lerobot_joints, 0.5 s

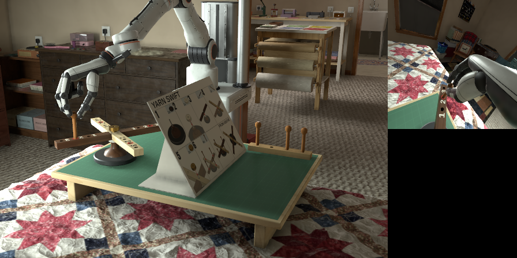R joints -1 38 78 -70 36 88, 884 -71 960, 34 -1 -94, 65 -72 24, 12, tips 21 50 177, 34 85 177, 8 82 178, -15 60 80, -31 59 72. Torso joints 470. Base. Camera 1986 886 1348, -86 -41 -30, -43 90 0
{"j1.pos": -1.0, "j2.pos": 37.8, "j3.pos": 78.5, "j4.pos": -70.1, "j5.pos": 35.8, "j6.pos": 87.8, "grip.pos": 9, "thumb_x.pos": 21.0, "thumb_y.pos": 50.4, "thumb_z.pos": 176.6, "index_x.pos": 33.6, "index_y.pos": 84.8, "index_z.pos": 177.3, "middle_x.pos": 8.3, "middle_y.pos": 82.4, "middle_z.pos": 177.6, "ring_x.pos": -14.6, "ring_y.pos": 60.4, "ring_z.pos": 79.5, "little_x.pos": -31.2, "little_y.pos": 59.0, "little_z.pos": 72.4, "t1.pos": 470.2, "forward.pos": 0.0, "left.pos": 0.0, "turn_left.pos": 0.0}

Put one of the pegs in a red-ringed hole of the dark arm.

{"j1.pos": -1.0, "j2.pos": 37.8, "j3.pos": 78.5, "j4.pos": -70.0, "j5.pos": 35.8, "j6.pos": 87.8, "grip.pos": 13, "thumb_x.pos": 20.9, "thumb_y.pos": 46.4, "thumb_z.pos": 176.8, "index_x.pos": 33.8, "index_y.pos": 88.4, "index_z.pos": 177.6, "middle_x.pos": 8.2, "middle_y.pos": 84.9, "middle_z.pos": 177.6, "ring_x.pos": -14.8, "ring_y.pos": 60.1, "ring_z.pos": 79.6, "little_x.pos": -30.3, "little_y.pos": 58.7, "little_z.pos": 73.1, "t1.pos": 470.2, "forward.pos": 0.0, "left.pos": 0.0, "turn_left.pos": 0.0}
